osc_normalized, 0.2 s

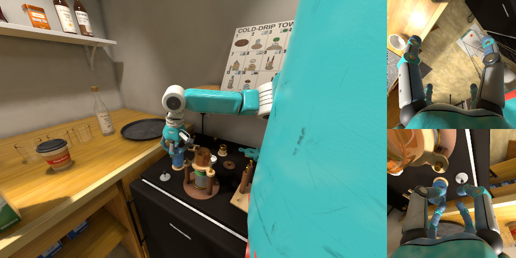R 412 -398 152, 15 -9 -98, 90 43 10, 31, tips 0 -23 122, 22 0 121, 0 22 122, -22 0 122. L 477 103 428, 0 0 -100, 0 -100 0, 126, tips 0 73 123, 73 0 123, 0 -73 123, -73 0 123. Base. Head -58 25. Camera 125 -78 445, 48 -77 -42, -85 -53 0

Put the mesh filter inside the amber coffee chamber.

[0.141, 0.044, -0.238, 0.054, 0.128, 0.085, 0.65, 0.000, 0.034, -0.013, -0.053, 0.000, -0.022, 0.000, -0.053, -0.022, 0.053, 0.000, -0.022, 0.000, 0.000, 0.000, 0.000, 0.000, 0.000, -1.00, 0.000, 0.000, 0.000, 0.000, 0.000, 0.000, 0.000, 0.000, 0.000, 0.000, 0.000, 0.000, 0.000, 0.000, 0.000, 0.000, 0.000]
